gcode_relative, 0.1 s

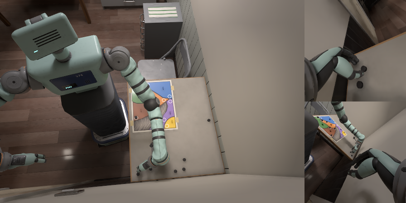R 402 -198 359, 0 1 -100, 27 96 1, 15, tips 13 25 105, 18 53 105, 3 54 105. L 553 207 41, 1 -2 -100, -28 96 -2, 28, tips 13 -19 104, 20 -59 105, 5 -59 105. Base. Camera 572 207 1137, -33 15 -93, 30 95 4

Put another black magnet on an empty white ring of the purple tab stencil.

T1 G91 G1 X0.0 Y0.0 Z0.0 A0.0 B0.0 C0.0 S15.3
T2 G91 G1 X0.1 Y-0.3 Z-5.2 A0.0 B0.0 C0.4 S27.7
